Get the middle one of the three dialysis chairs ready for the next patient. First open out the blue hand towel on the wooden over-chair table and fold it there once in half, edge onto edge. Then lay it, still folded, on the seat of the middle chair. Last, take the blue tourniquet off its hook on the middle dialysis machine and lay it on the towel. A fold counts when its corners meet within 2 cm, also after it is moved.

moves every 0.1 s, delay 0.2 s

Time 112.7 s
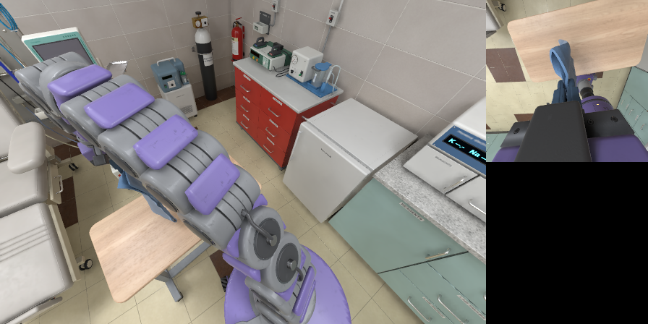C552 R408620337500600500575500566008e457541306 E478552

hold
hold
hold
hold
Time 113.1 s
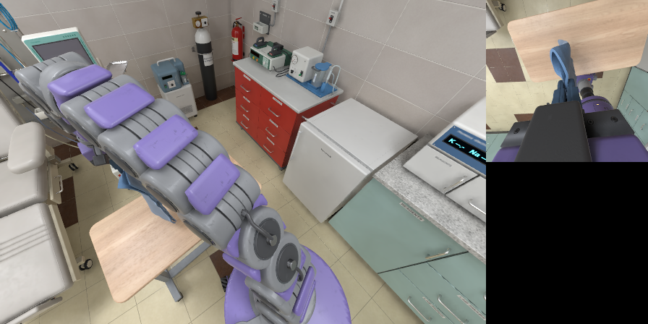C552 R408620337500600500575500566008e457541306 E478552

hold
hold
R514513511
R527529522
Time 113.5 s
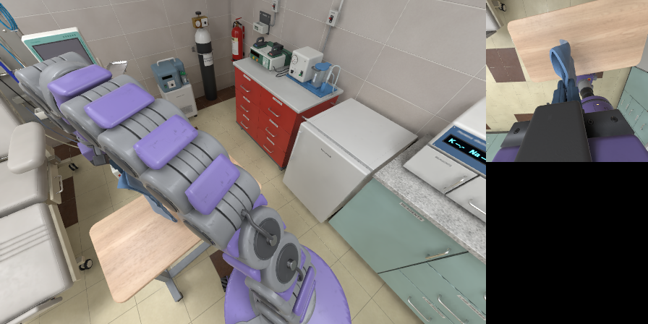C552 R408620337500600500575500566008e457541306 E478552

R532536527
R532535525
R530535524499500502500e516515528
R530535524498500503500e519517532
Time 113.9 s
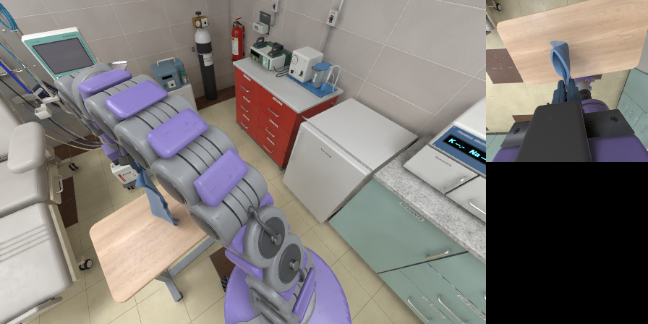C552 R417631345500600500575500566008e461544312 E478552

R529536523497499504500e520520533
R529536523496499505500
R529537522495499505500
R528536523495499506500
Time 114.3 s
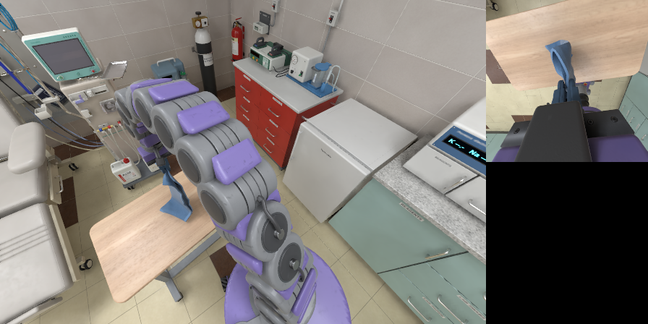C552 R429648355496600496575505566008e470551325 E478552

R528535523495498506500
R529536523496499506500
R528537523496499505500
R528535522495499505500
